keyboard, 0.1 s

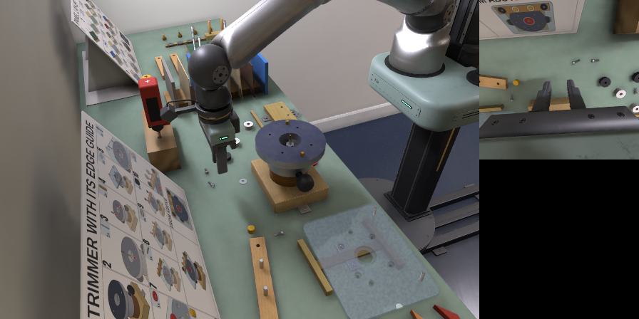R -68 538 609, 0 100 0, -32 0 95, 27. Base. Camera 641, -3 66 75, 100 5 0

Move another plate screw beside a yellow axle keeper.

> d16 r2 s15 e1
